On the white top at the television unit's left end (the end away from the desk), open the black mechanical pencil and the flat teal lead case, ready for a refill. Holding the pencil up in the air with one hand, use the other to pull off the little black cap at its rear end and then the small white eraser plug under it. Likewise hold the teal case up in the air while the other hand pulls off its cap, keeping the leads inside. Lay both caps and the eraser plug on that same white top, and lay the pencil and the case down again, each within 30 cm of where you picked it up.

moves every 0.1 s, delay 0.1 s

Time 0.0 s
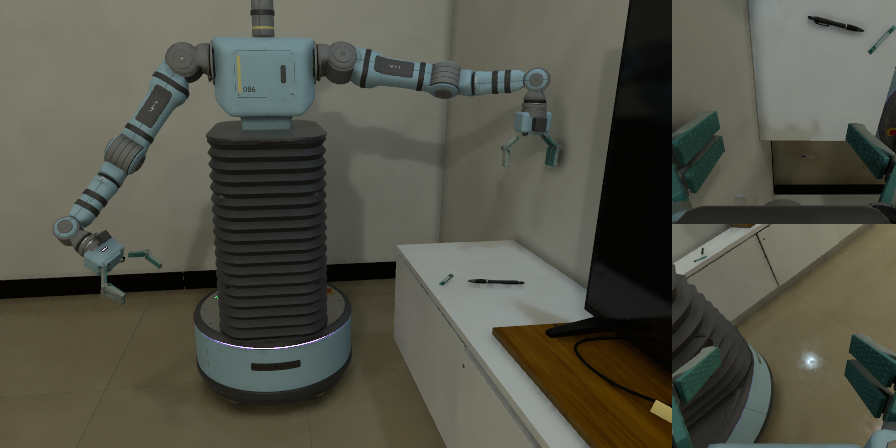C517 R379627546584550477457534416120e358555591 L630565606500600500401500487120e573508625

hold
R500503500e500503500 L500502500
R500509500e500509500 L500509500e500509500
R500517500e501516497 L500518500e500517500
R499525500e504517485 L500525500e500523499
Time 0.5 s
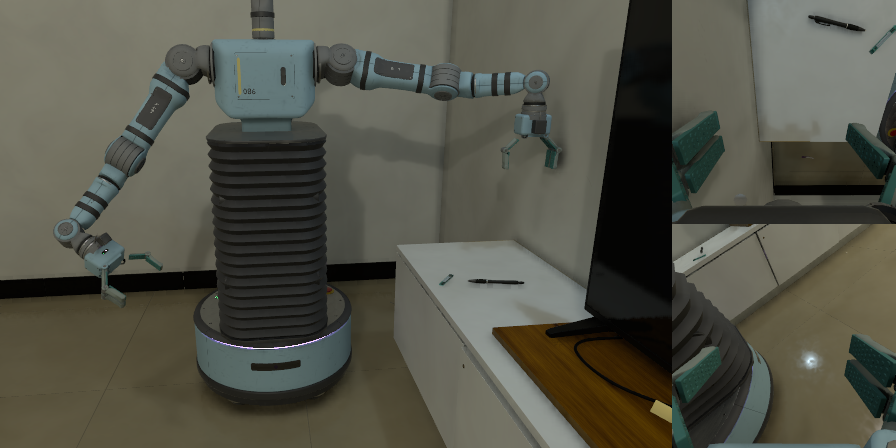C517 R379629546584550477457534416120e358556591 L630568606500600500401500487120e573510625

R499528499e505518483 L500527500e500525499
R500527499e503521490 L500526500e500525500
R500526500e501523497 L500525500e500524500
R499524500e500523500 L500523500e500523500
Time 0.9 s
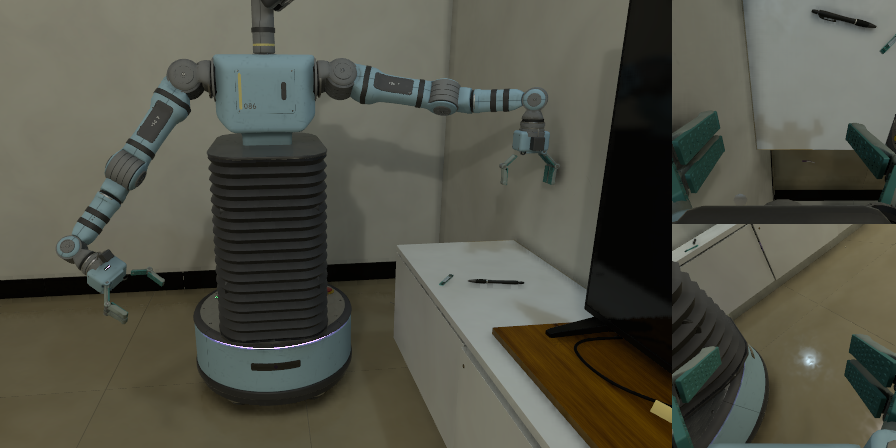C517 R379640546583550477456533416120e360565586 L630579606500600500401500487120e573520625

R499520499e497527512 L500519500e500521501
R500512499e494524521 L500511500e501515502
R500504500
hold
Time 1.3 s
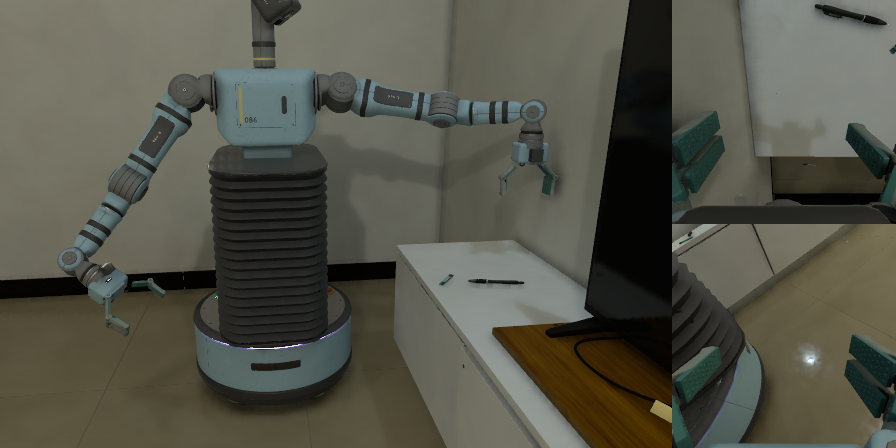C517 R379647545584550477457534416120e358575590 L630586605500600500401500487120e573528625

hold
hold
hold
R509495494502500500460 L496503496500496500460
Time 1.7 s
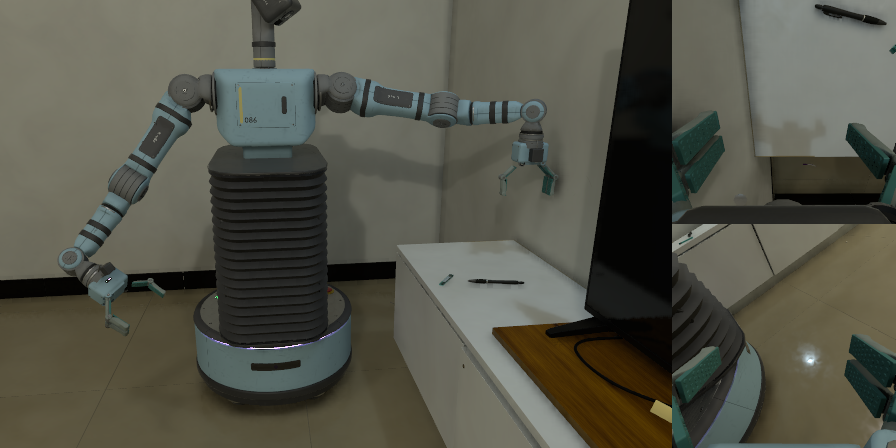C517 R379647545584550477457534416120e358575591 L630586606500600500401500487120e573528625

R519490488504499499460 L492507492499491500460
R531483482505499499460 L488511488499486501460
R537479478506499499460 L485514485499483502460
R543476477508499498460 L482516483498481502460
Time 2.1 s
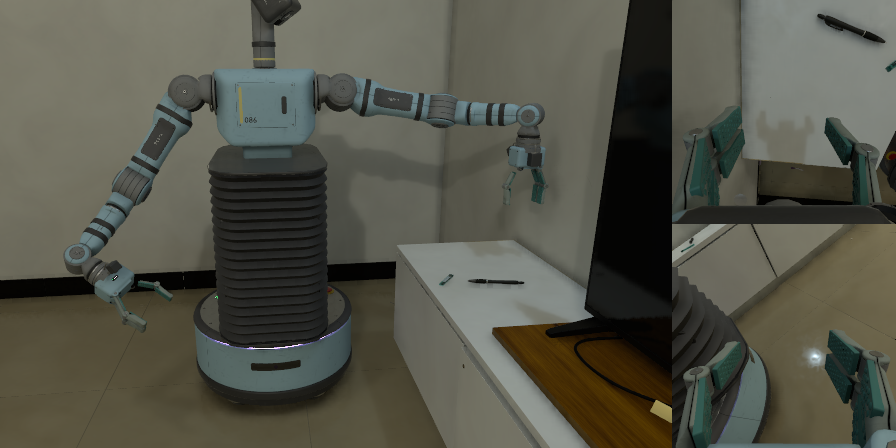C517 R388642540584551481458539418077e359577595 L627589602500600500404500473075e573529629

R545475476508499498460 L480517483498481501461
R547475477508499498472 L480517483498480502500
R548474478508499497500 L481517482497480502500
R548473479508499497500 L482517481497480502500
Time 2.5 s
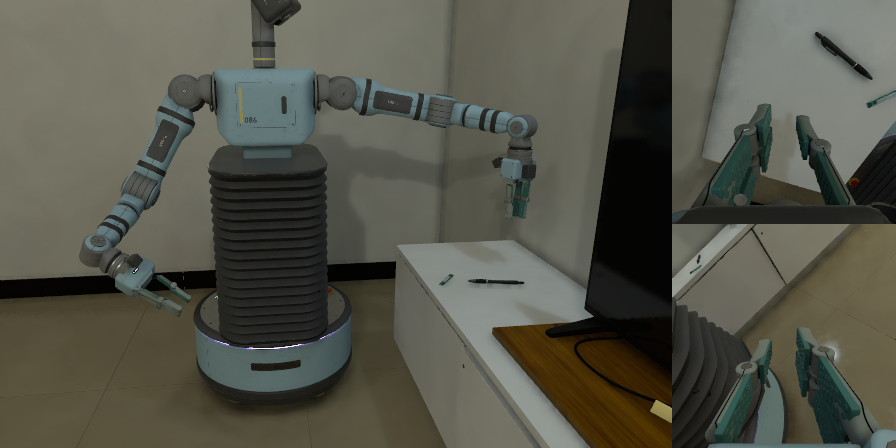C517 R406632530585552489460549423026e365580593 L619596595499600498415498447026e573530633

R548473481508498498500 L481517482498480502500
R549473482509498498500 L481517481498479502500
R550472484509498498500 L481517481498479502500
R550473486508499498500 L482517482498480502500
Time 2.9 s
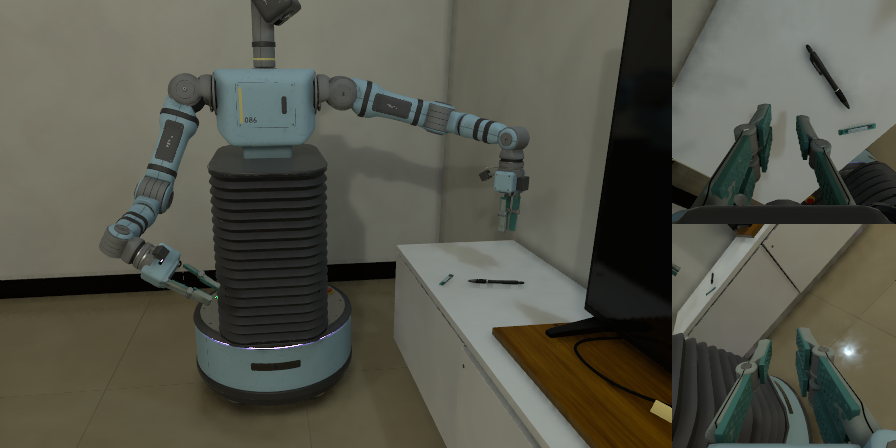C517 R427621523586550497463559429026e377581585 L611603587499600496434496425026e572535633

R550473488508499499500 L482516482498481501500
R551472489508499499500 L482517482498480501500
R549473491508498498500 L482517482498480501500
R551472492508498498500 L481517482498480501500
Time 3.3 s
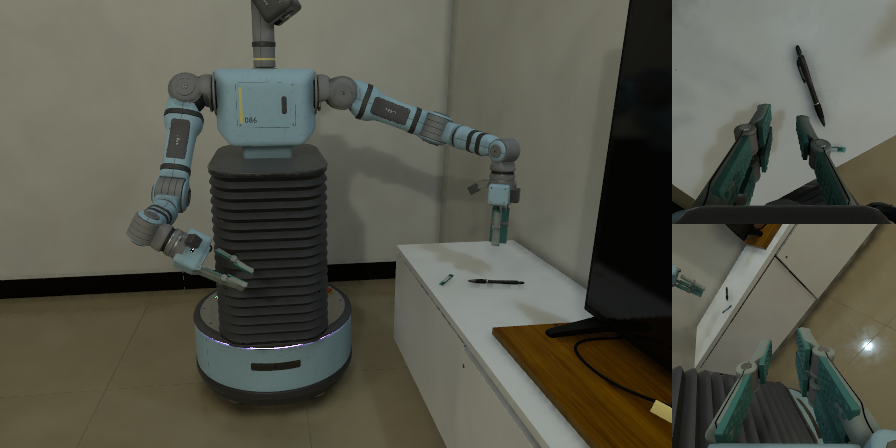C517 R447610518587549504465568435026e391579576 L604610580499600493458493409026e570542631

R551472493508499498500 L482517482498480501500
R551472494508499499500 L483516482498481502500
R550473496508499499500 L484515484498483502500
R549473498508499499500 L487511487499486501500
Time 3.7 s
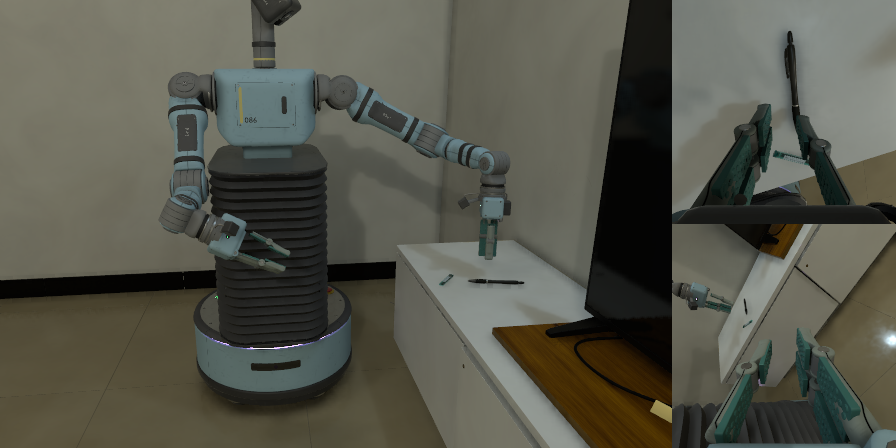C517 R466601516588547511468575442026e405572568 L598616573499600491482491402026e566551628

R544476499507499499500 L491508491499490500500
R535480499505500499500 L495504495499495500500
R524486500503500499500
R513492500
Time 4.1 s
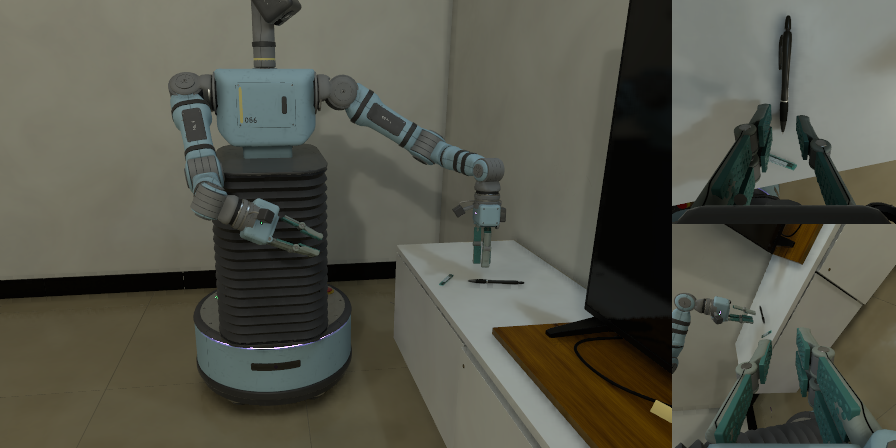C517 R485590515588544518470581450026e417563563 L594620569500599490497490401026e563555626

L499499500500500500500
L499500500
hold
hold
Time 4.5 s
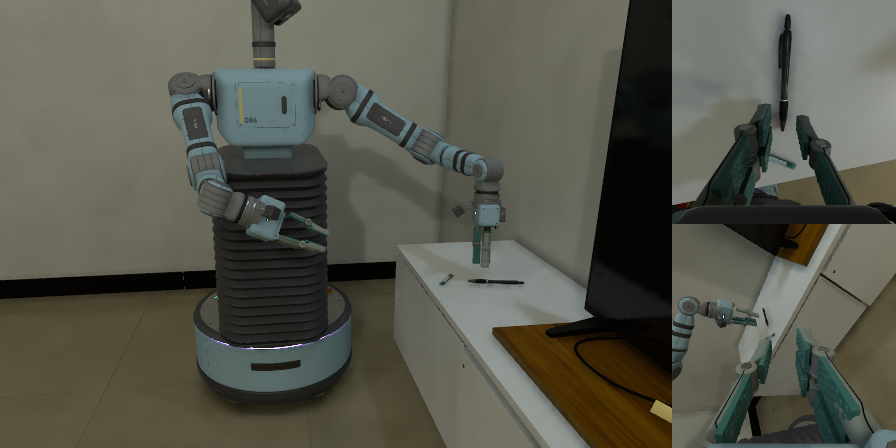C517 R487589515588543518470582451026e419561562 L593620569500599490497490401026e563555626

R500500500
L500505500
L500514499500502500500
L500521498500503500500
L500524497
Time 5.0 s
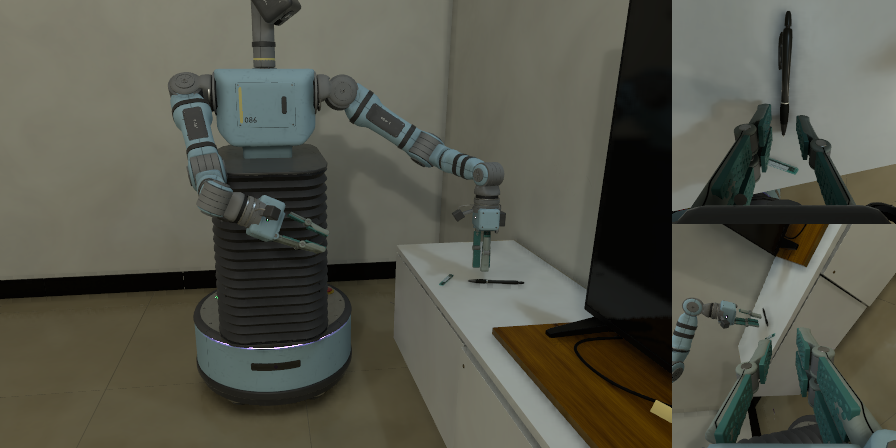C517 R487589515588543518470582451026e419561562 L593624569499599490496490401026e562557625

L500522497500502499500
L500517498
L500510499
hold
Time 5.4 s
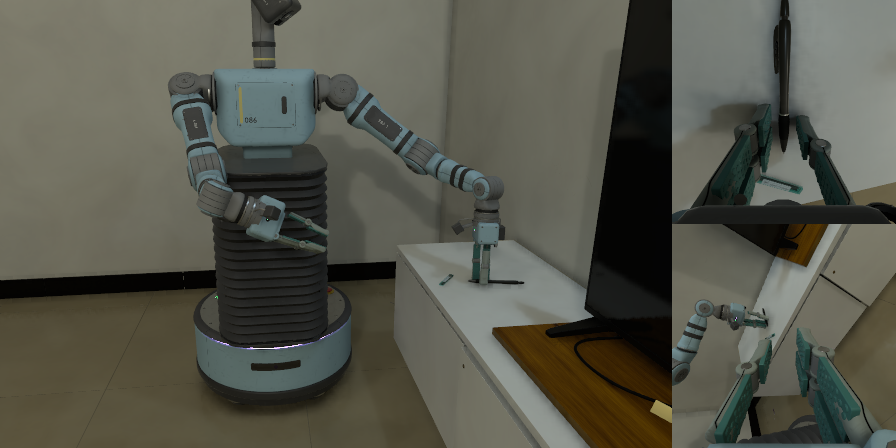C517 R487589515588543518470582451026e419562562 L593632568499600490493490401026e559561620

hold
hold
L500503500500500500474
hold
hold
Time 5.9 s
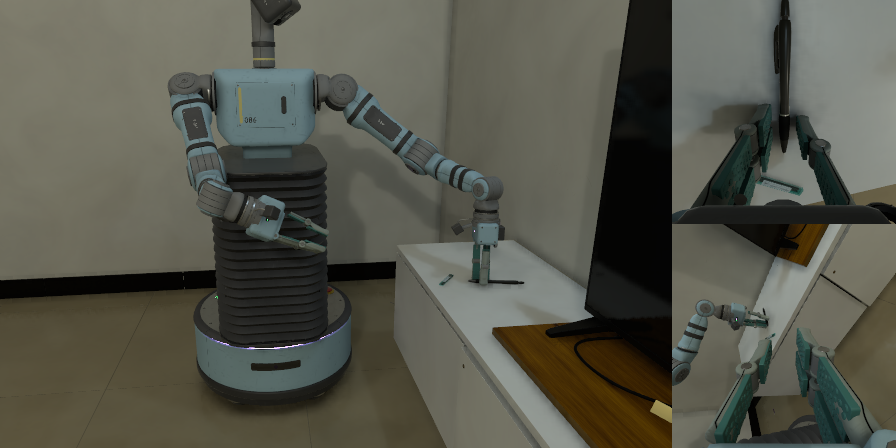C517 R487589515588543518470582451026e419561562 L593632568500600491493491401023e558561620

hold
hold
hold
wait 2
L498490498499500500500
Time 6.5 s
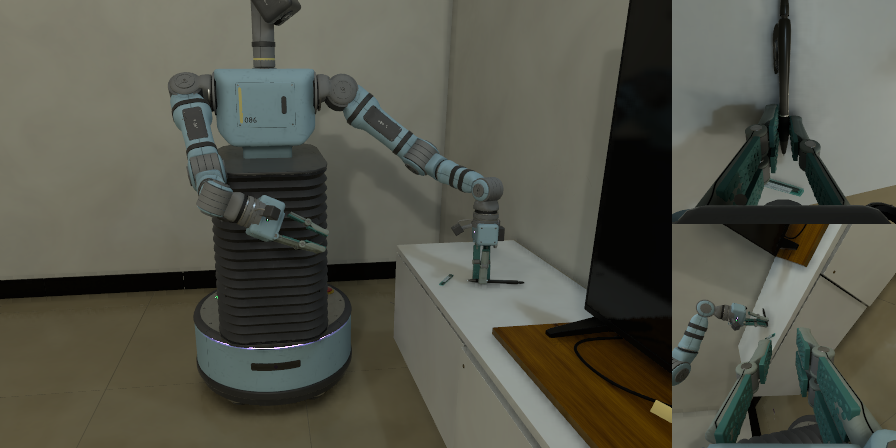C517 R487589515588543518470582451026e419561562 L593632568499600491493491401011e558562620

L494479496498502500500
L480474492496507500500
L465476487493512501500
L453480483491516501500
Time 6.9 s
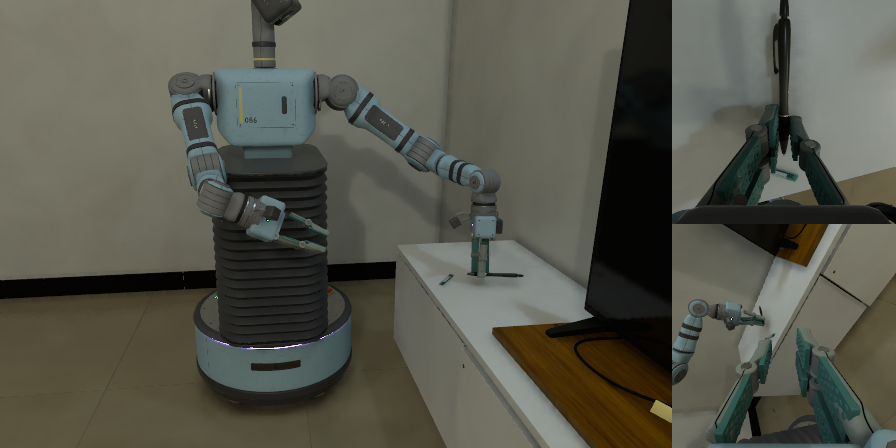C517 R487589515588543518470582451026e419561562 L590626566500599488489488401011e560560625

L448483481491518502500
L447485480491518502500
L446485479490518502500
L446485479490518501500
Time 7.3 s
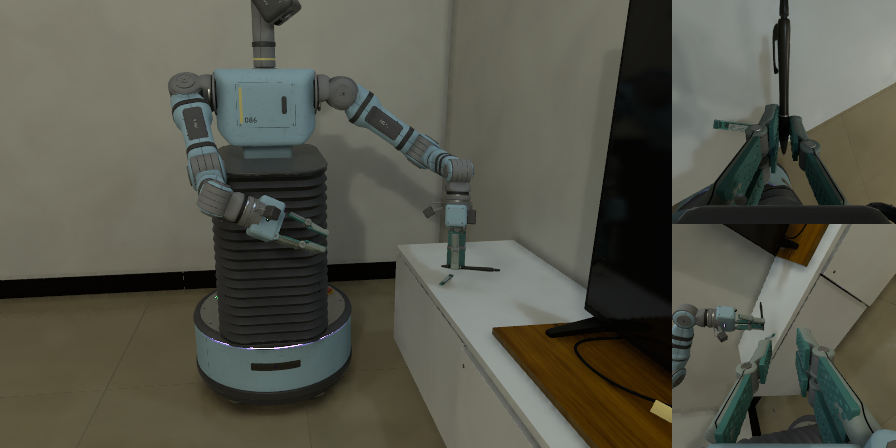C517 R487589515588543518470582451026e419561562 L570618559497597476467476409011e561560631

L447485480490518501500
L446484480490519501500
L447484479490519501500
L446484479490519501500
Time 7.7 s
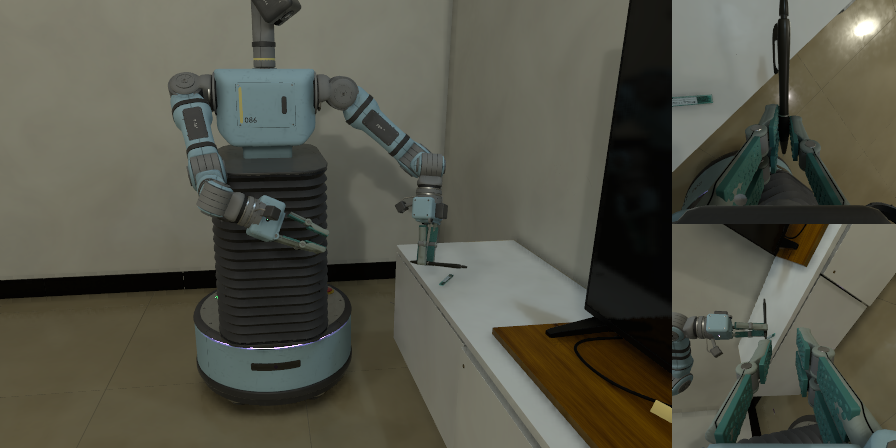C517 R487589515588543518470582451026e419561562 L549612550490593464446465424011e555566630

L447485480490518501500
L446485480490518500500
L446484479490518500500
L447484479490518500500
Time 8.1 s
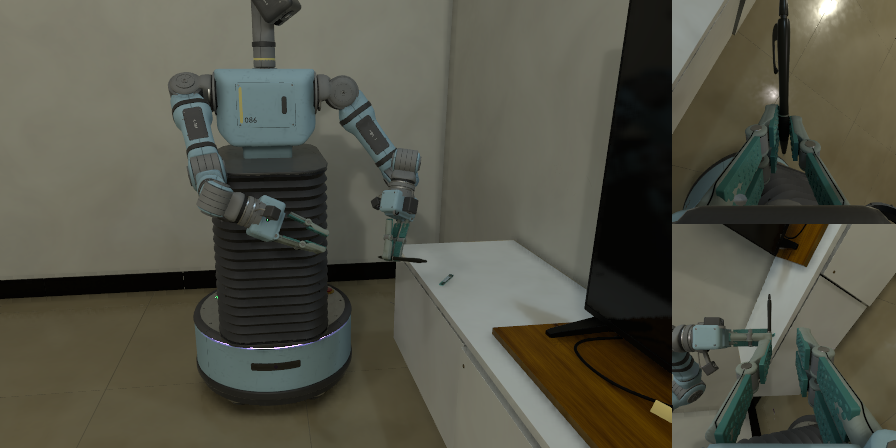C517 R487589515588543518470582451026e419561562 L530607543481588457430457443011e542577623

R501500500 L448484480490518500500
R506503501 L451485482491517501500
R512506502 L454486484491515501500
R515507503 L464489487493512500500
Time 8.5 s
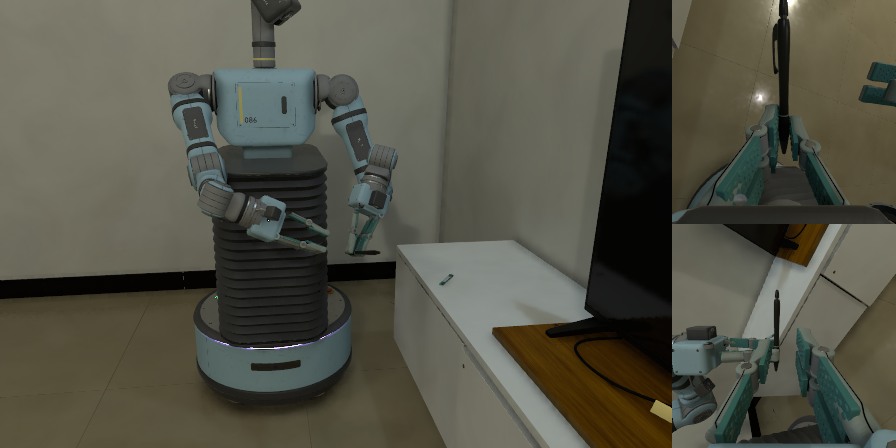C517 R488590515588543518470582451026e419561562 L506600533469581451418451471011e523585613

R515507503 L474492491495508500500
R515507503 L486496495497505500500
R513506502
R508504501
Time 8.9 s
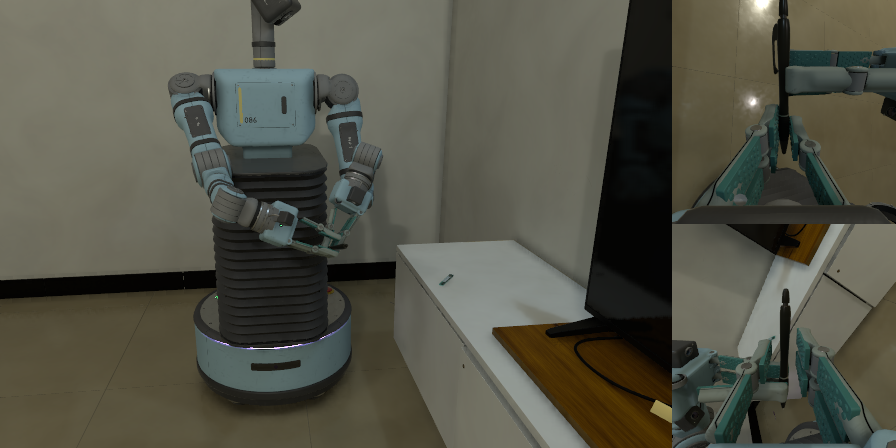C517 R495593517588543519471582451026e422558561 L494596529463578449415450486011e511586607

hold
R500500500
hold
hold
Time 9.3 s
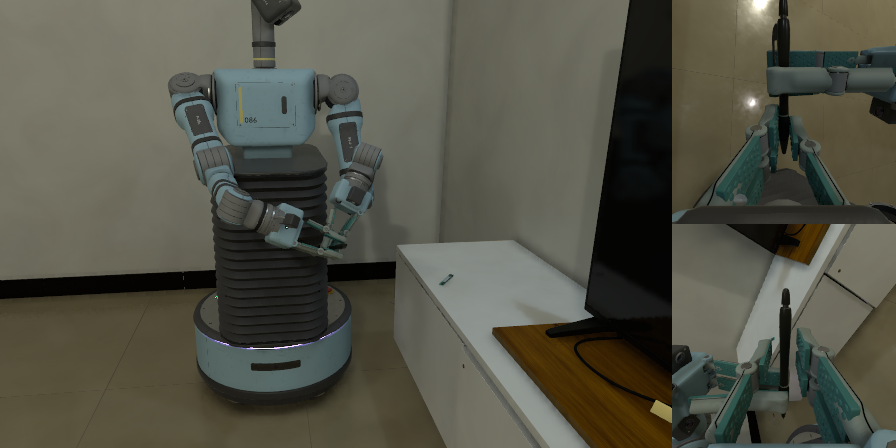C517 R497594517588543518470582451026e423557561 L494596529462577449415450487011e512586608

R500500500501500500474
hold
R500500500500500500500
hold
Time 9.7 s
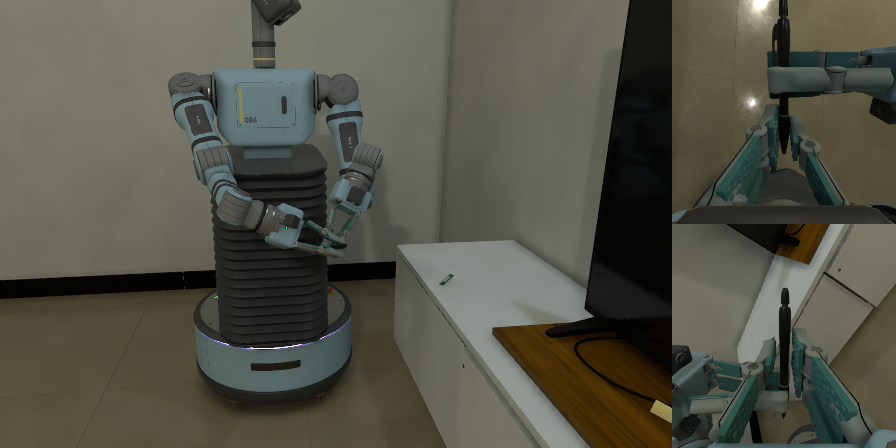C517 R497594517588543518470582451009e423557561 L494596529462577449415450487011e512586608

hold
hold
L500500500501500500515
hold
hold
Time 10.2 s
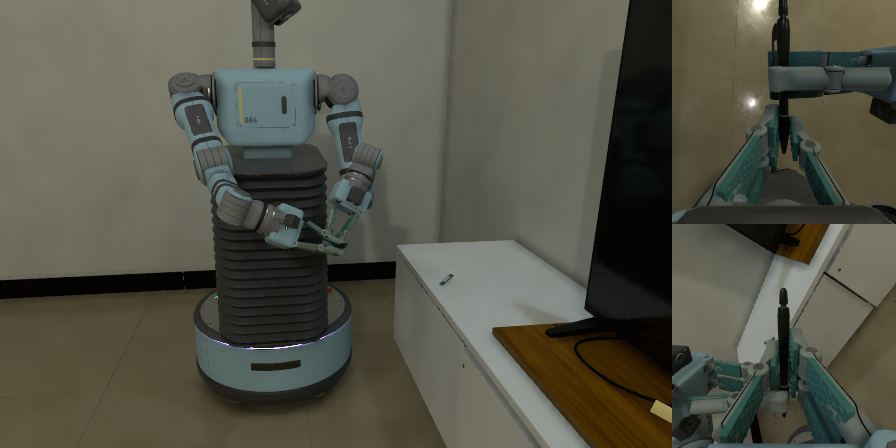C517 R497594517588543518470582451009e423557561 L494596529462577449415450487012e512586608

R500499500 L500499500
L502496502
L504491506
R500500500491496498500 L506486509
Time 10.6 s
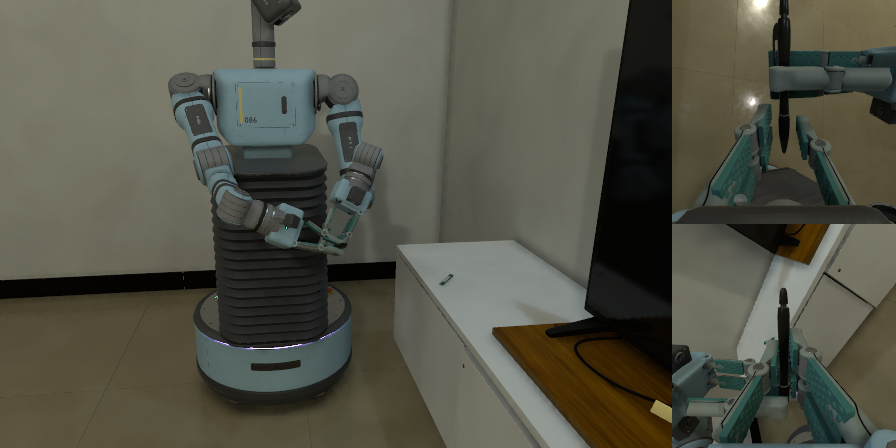C517 R497594517588543518470582451009e423557561 L494596529462578450415450486026e512586607

R500500500474488495500 L507484509499499500500
R500500500462482492500 L508483506499498500500
R500500500458479492500 L508483505499497499500
R499500500457478491500 L508482503498496499496
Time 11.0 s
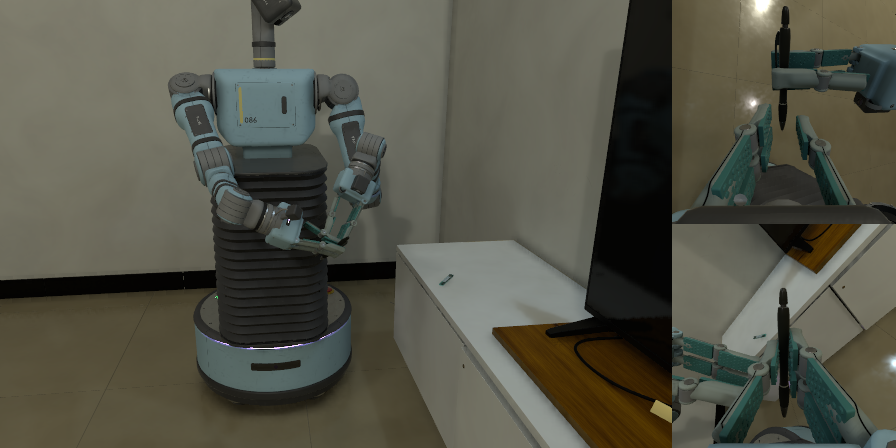C517 R497594517588543518484564425009e423558561 L497590533463577448415450486026e518585608

R499500500458479491500 L507482500498495498500
R500499500457479491500 L507482499497495498500
R500500500457479492500 L507482498497495498500
R500500501457479492500 L506483497497494498500
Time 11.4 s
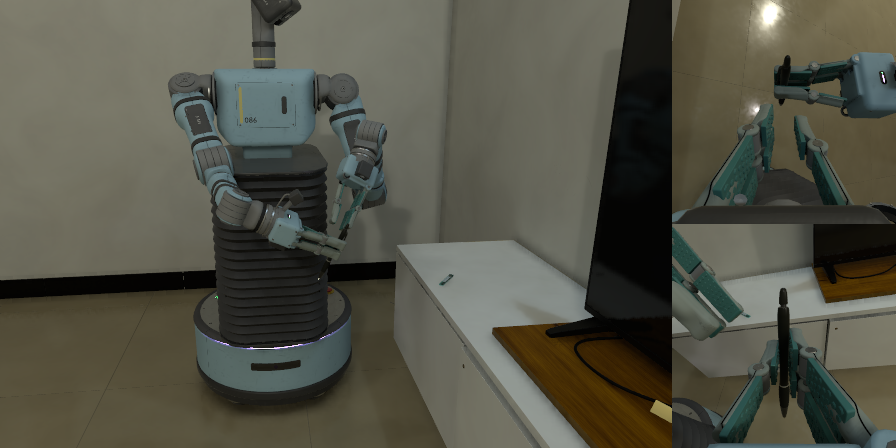C517 R496594517588543518517508402009e423557561 L501582533469576443415451481022e521583606

R500500500457479491500 L506484496497494498500
R500500500466484493500 L504491494498495498500
R500499500483492496500 L500501491499497499500
L498505491499498499500
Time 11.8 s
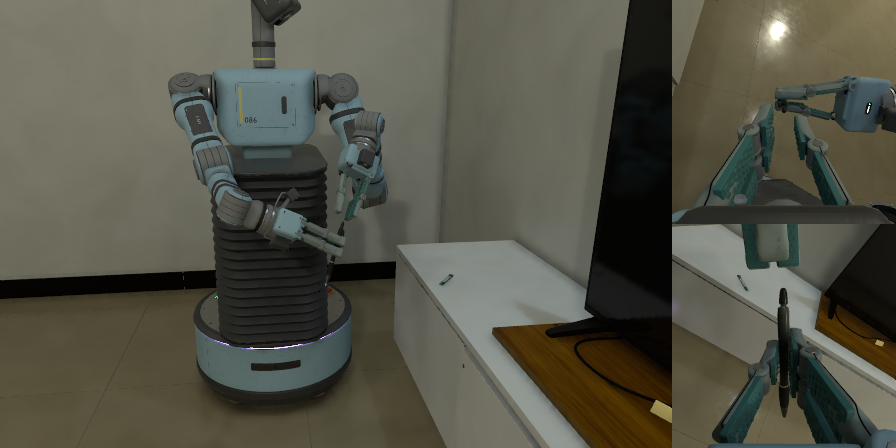C517 R496594517588543518540452422009e423557561 L503576532476575438415453477022e520582602

R500500500 L499504495
R499500500500500500500 L500501499
hold
R500500500
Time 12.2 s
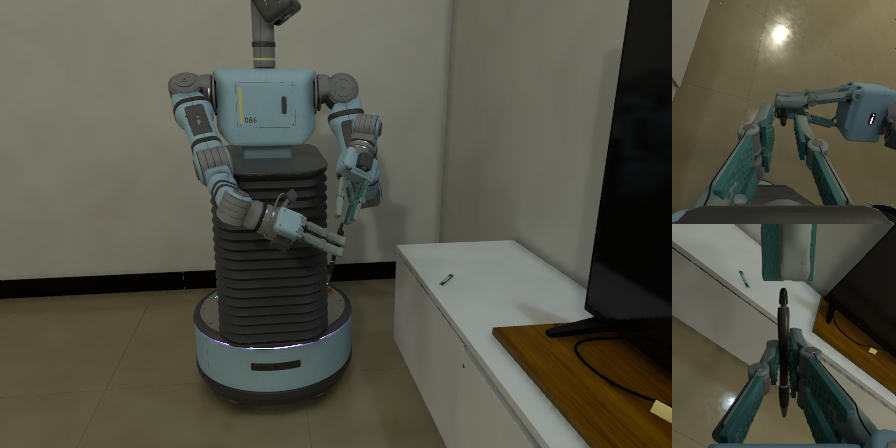C517 R496594517589543518540448425009e423557561 L503578529477575437415453475022e517583601

L499501499
L499504496
L498507494
L498507493500501500500
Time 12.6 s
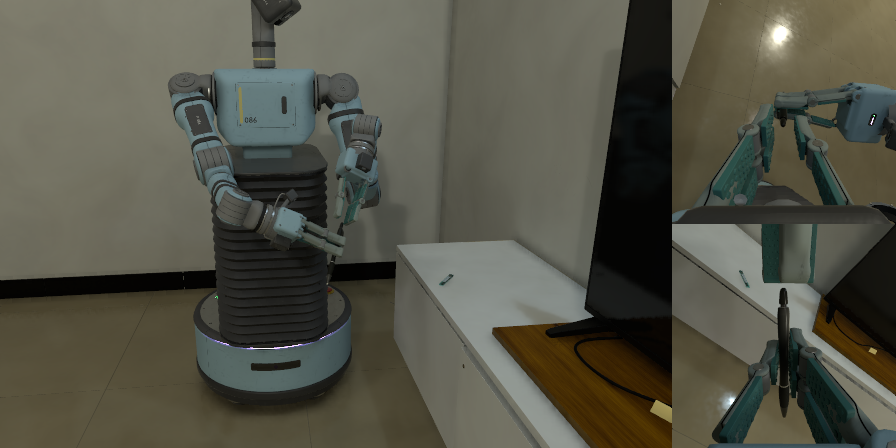C517 R497594517589543518541448425009e423557561 L502578529477574437415454476022e516583601

L499505495
L500502498
hold
hold
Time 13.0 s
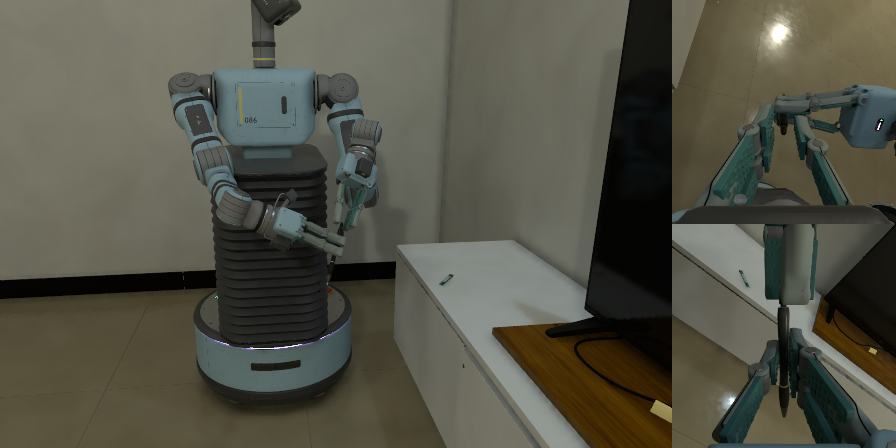C517 R497594517589543518541448425009e423557561 L502581526477575438415454476022e514583601

hold
L500500500500500500478
hold
hold
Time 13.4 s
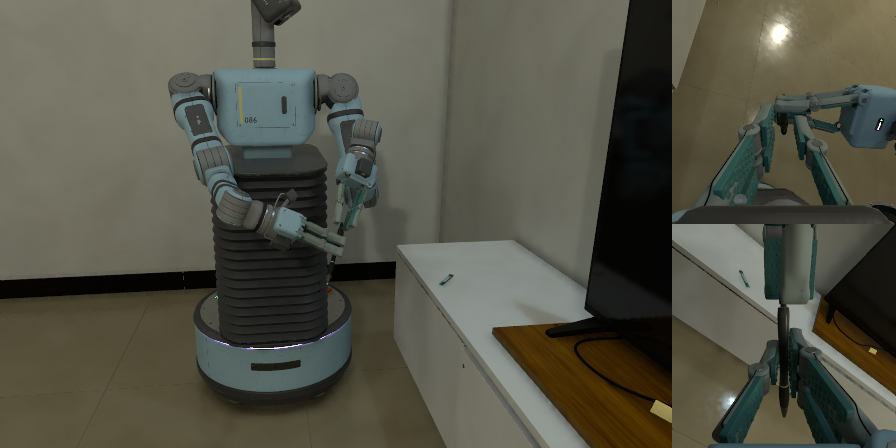C517 R497594517589543518541448425009e423557561 L502581527477575437415454476017e514583602

hold
hold
hold
L500498502
L501495504
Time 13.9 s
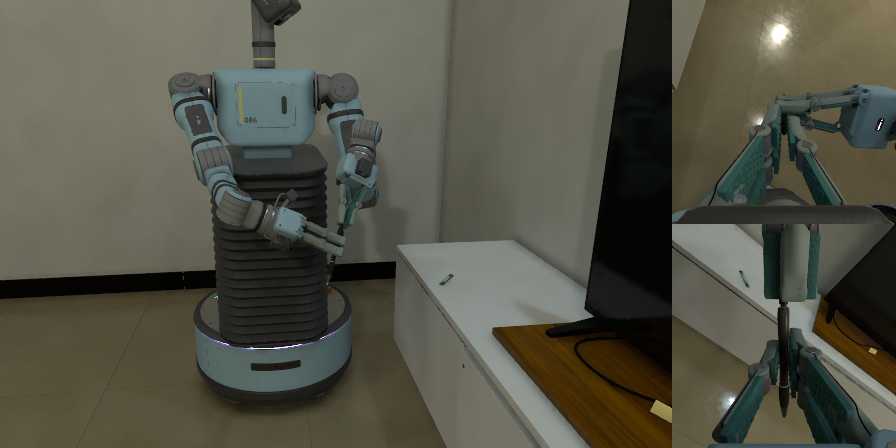C517 R497594517589543518541448425009e423557561 L502581527477575437415454476006e514583602

L502492506
L502491507
L502494506
hold
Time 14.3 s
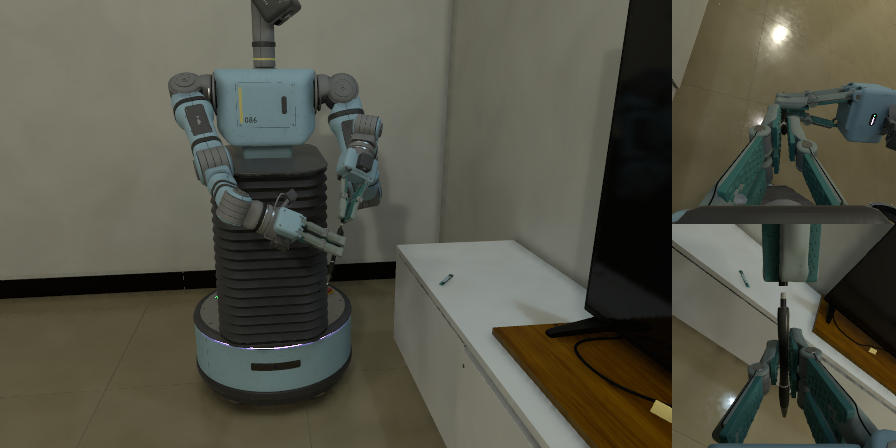C517 R497594517589543518541448425009e423557561 L503578529477574437415454476006e517583601

hold
hold
L507498506502500499500
L516498511504500498500
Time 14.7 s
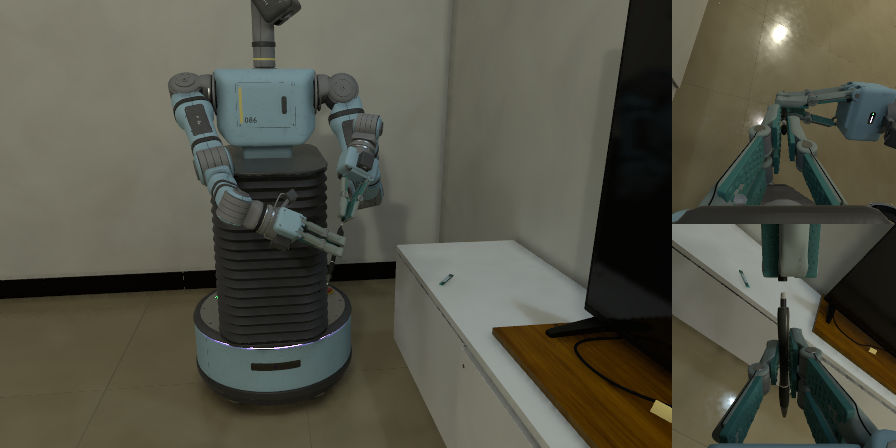C517 R496594517589543518541448425009e423557561 L503577530477575438415454476006e518583601

L527509512507500497500
L535522510510501497500
L542530510512501496500
L545532510513501494500
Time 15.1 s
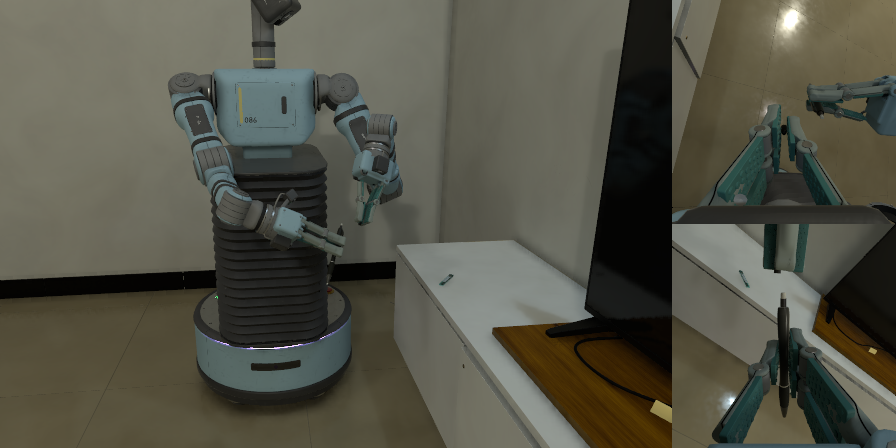C517 R496594517589543518540448425009e423557561 L515583534479582447413460472006e531579605

L545532511513501494500
L545532511513501494500
L544531511513501493500
L545532511513501493500
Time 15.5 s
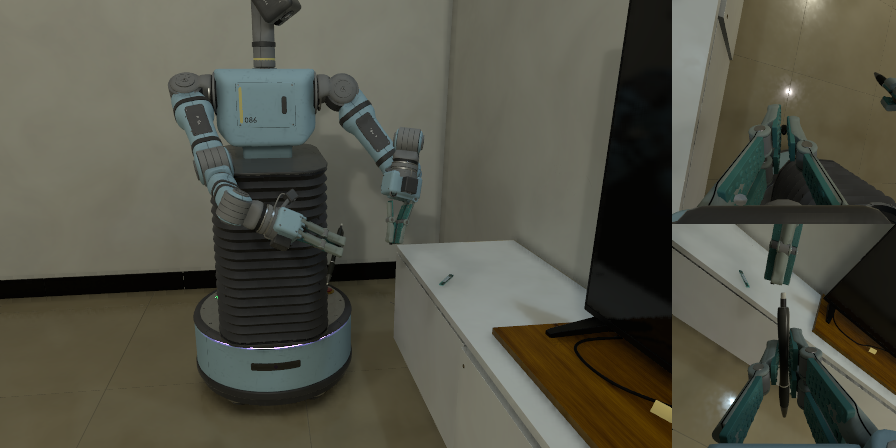C517 R496594517589543518540448425009e423557561 L533596538484592463410471468006e544574611

L545532511513501493500
L544531511513501493500
L544531511513501492500
L545531511513501492500
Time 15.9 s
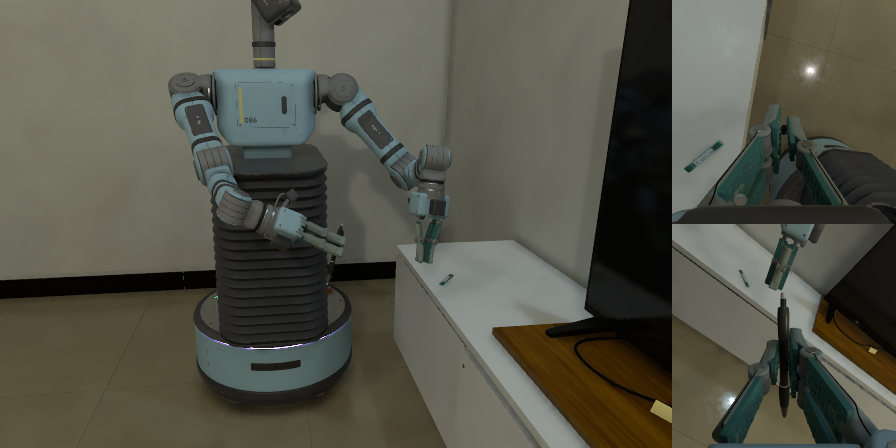C517 R497594517588543518540448425009e423557561 L549608542489597479408482466006e547570611

L543531510512501492500
L539531509511501492500
L527531506507500494500
L513530503504500495500
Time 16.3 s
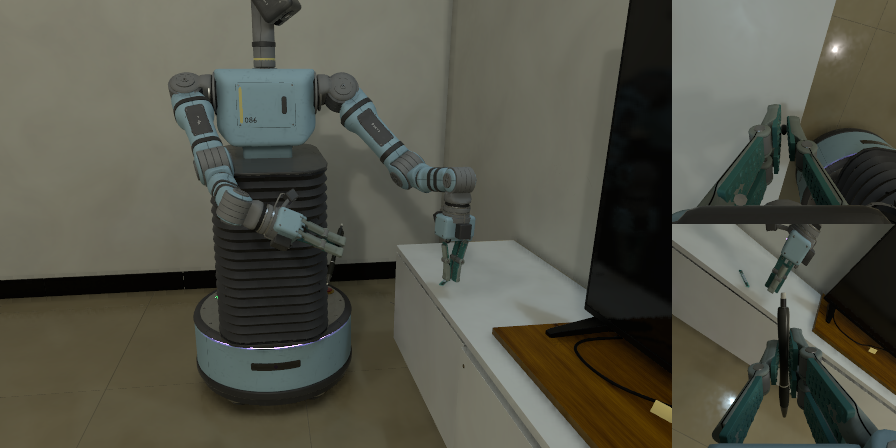C517 R497594517588543518540448425009e423557561 L569623547497600498406496465006e547568604

L503524501
L500516500500501498500
L499508500
hold
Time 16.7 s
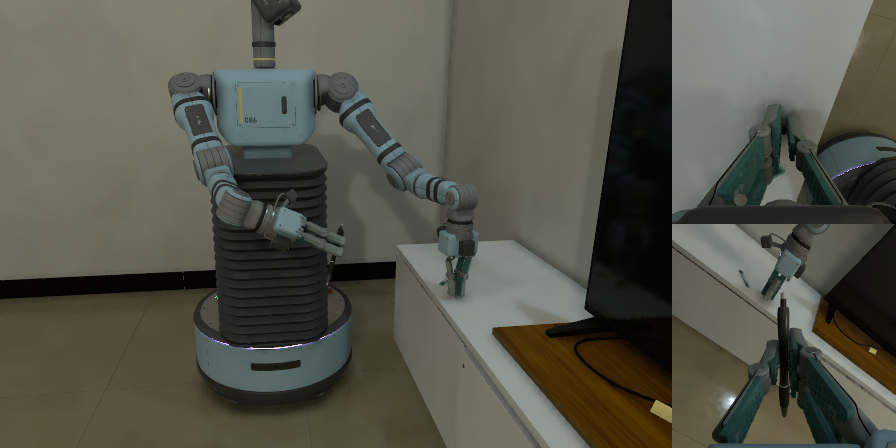C517 R497594517589543518541448425009e423557561 L571632547500600500406500466006e544569601

hold
L499501500500500500514
hold
hold
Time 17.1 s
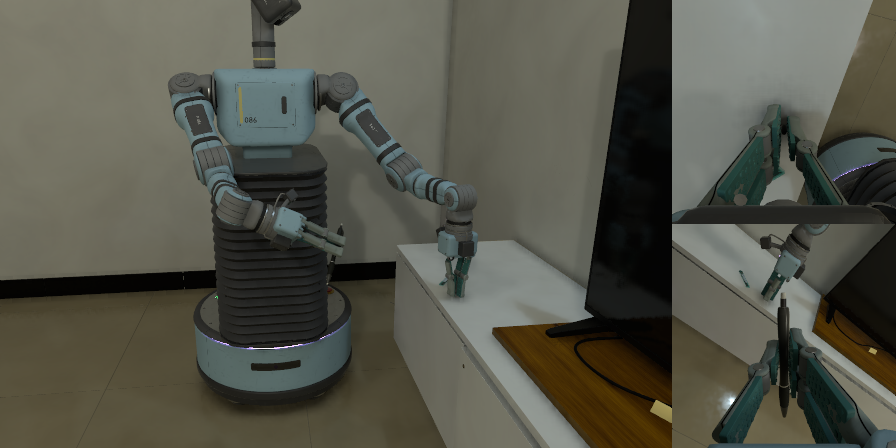C517 R496594517589543518541448425009e423557561 L571632547500600500406500466009e544569601

hold
L500493499
L500481499
L493470498498500501500
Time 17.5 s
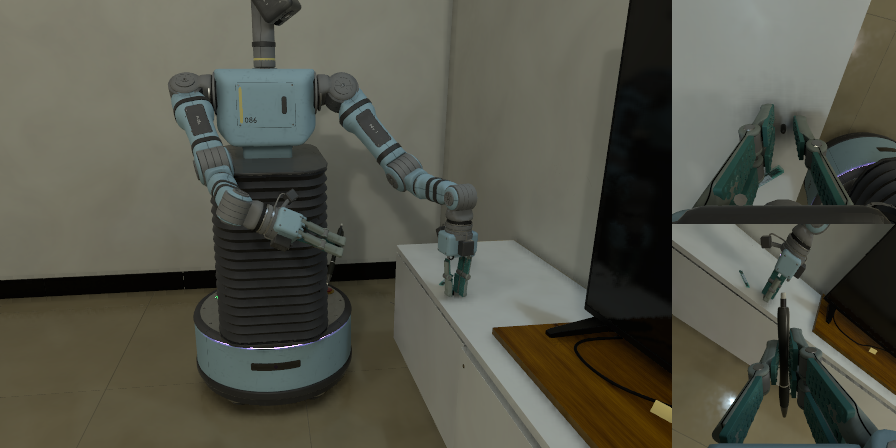C517 R497594517589543518541448425009e423557561 L571630547500600500406500466020e544569601

L480464496494499503500
L467463492491499504500
L458465490489499506500
L453466489487499507500
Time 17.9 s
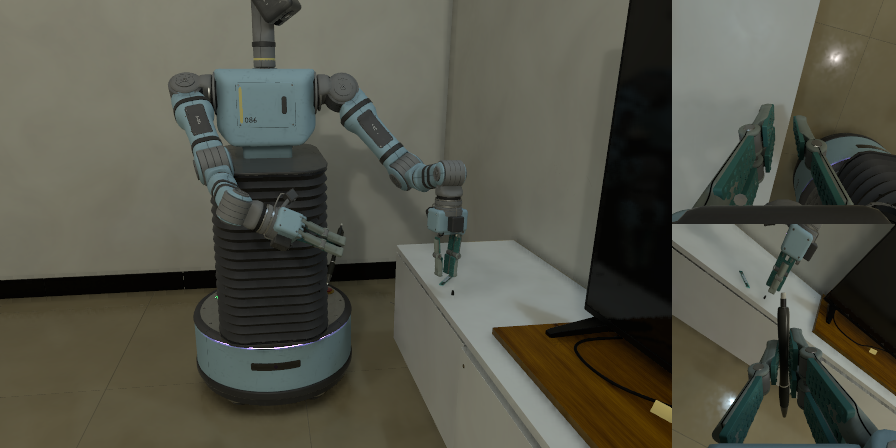C517 R497594517589543518541448425009e423557561 L561615545498599490406495465020e547569607

L451467489486499508500
L451467489487499509500
L451467489487500509500
L450466488486500508500
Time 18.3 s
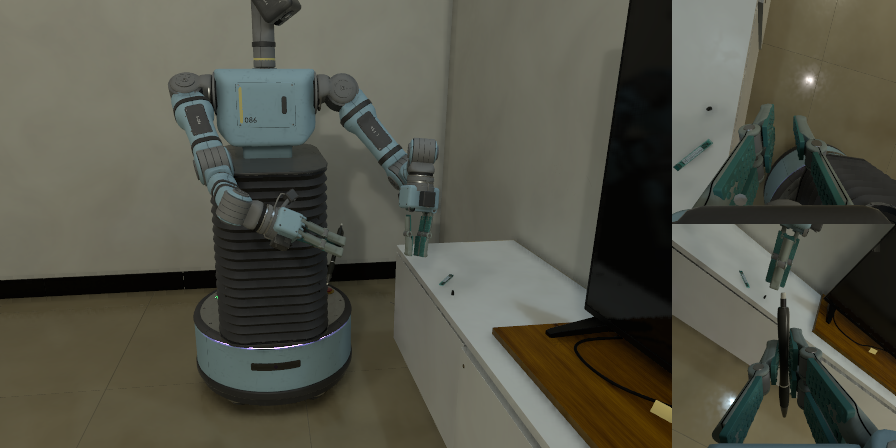C517 R497594517589543518541448425009e423557561 L542601541491595471408480465020e546572612

L450466488486499508500
L450466488486499508500
L450466488486500508500
L451466488486500507500
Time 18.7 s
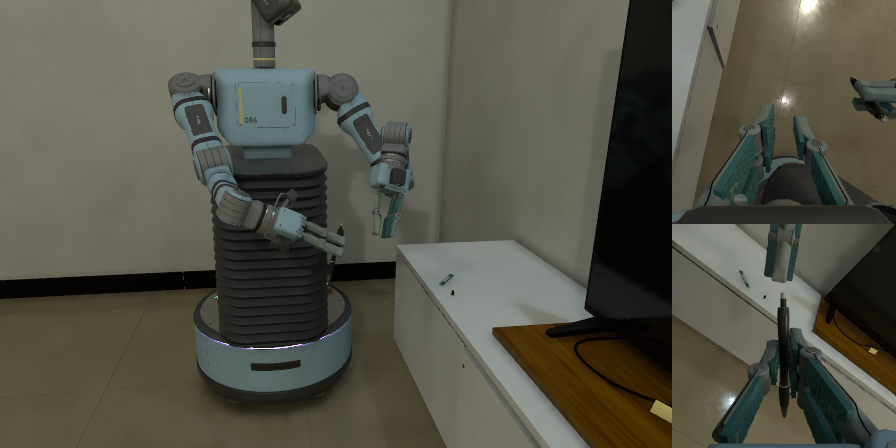C517 R497594517588543518541448425009e423557561 L522588536484586452411466469020e539576609

L454468489487499507500
L462479488490499506500
L473494486493500504500
L485504487
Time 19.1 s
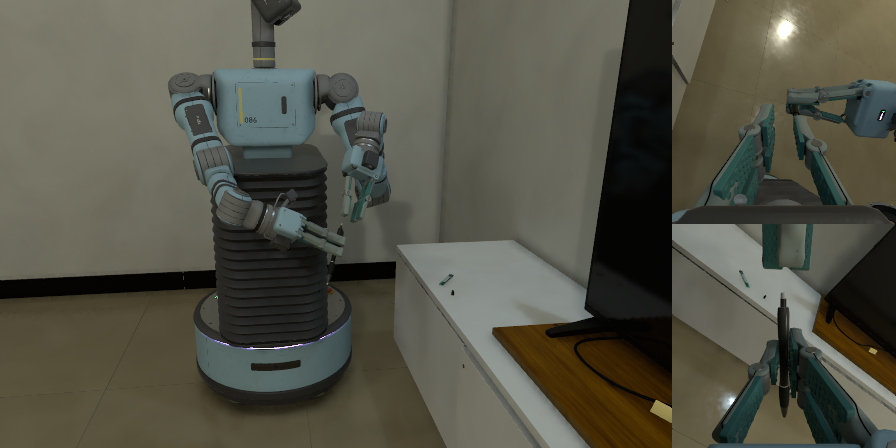C517 R496594517588543518541448425009e423557561 L505577531478576439414455475020e523581602

L494504494
hold
hold
hold
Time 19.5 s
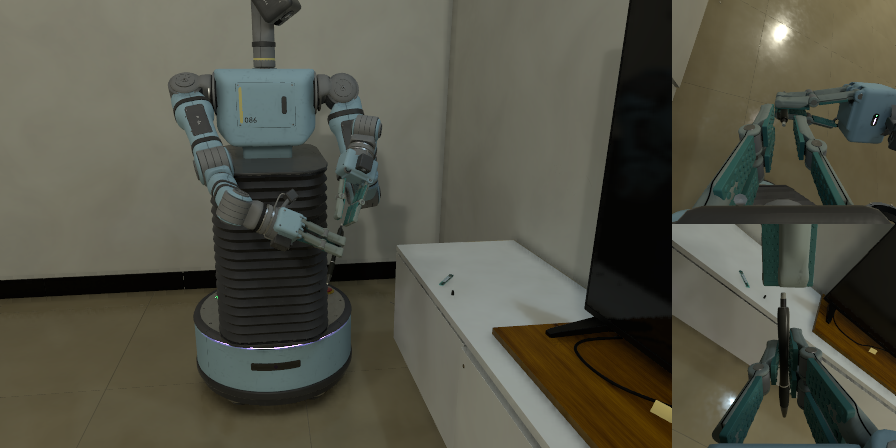C517 R497594517589543518541448425009e423557561 L502579529477575438415454476020e516583601

L499503496
L498506494499500500500
L498505496
L499502499
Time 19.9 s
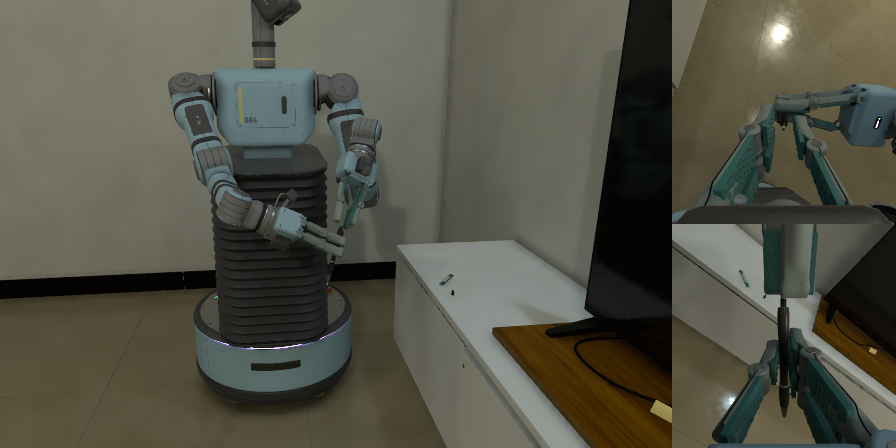C517 R496594517588543518541448425009e423557561 L502580527477575438415454476020e515583601

hold
hold
L500500500500500500480
hold
hold
